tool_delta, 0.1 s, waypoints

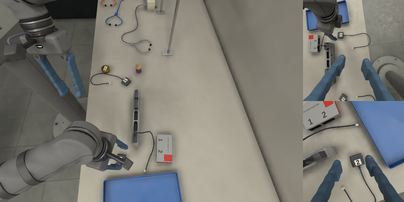R -88 620 95, 23 97 3, -26 9 -96, 55. L -213 414 244, 14 91 -38, -96 22 19, 38. Camera 1499, 4 89 46, 100 -4 0

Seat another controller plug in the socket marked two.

R495502519496512480500 L500500500500500499500
